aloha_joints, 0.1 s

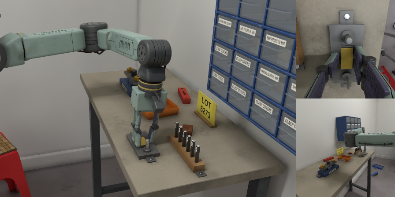R joints -5 90 84 106 83 96 8, 534 -356 31, -7 3 -100, -94 33 8, 30. Torso joints 618. Base. Camera 22 -990 508, 58 71 -40, 78 -62 3
[-0.084, 1.579, 1.473, 1.850, 1.456, 1.677, 0.135, 0.25, 0.618, 0.000, 0.000, 0.000]

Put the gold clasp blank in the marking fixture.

[-0.085, 1.606, 1.439, 1.846, 1.421, 1.698, 0.129, 0.25, 0.618, 0.000, 0.000, 0.000]
